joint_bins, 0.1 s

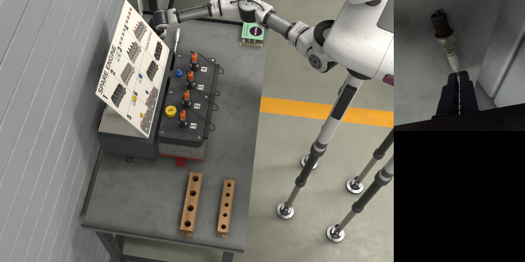R joints 22 85 -101 56 71 -59 -87, 999 51 35, 45 -6 -89, 70 64 31, 4. Torso joints 642. Base. Camera 133 1148 1681, 24 -42 -87, -88 -48 0

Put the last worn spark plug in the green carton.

137 128 130 142 125 124 154 1 128 128 128 128
